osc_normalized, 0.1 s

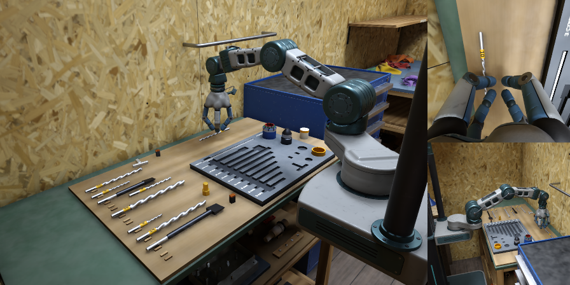R 724 -98 70, 4 0 -100, -70 72 -3, 22, tips 0 -20 157, 21 0 158, 0 21 158, -21 0 157. Base. Camera -178 757 567, 67 -62 -42, -69 -73 -3

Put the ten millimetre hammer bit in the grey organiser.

[0.058, -0.032, -0.008, 0.004, -0.038, -0.005, 0.72, 0.000, 0.000, 0.000, 0.000, 0.000, 0.000, 0.000, 0.000, 0.000, 0.000, 0.000, 0.000, 0.000, 0.000, 0.000]
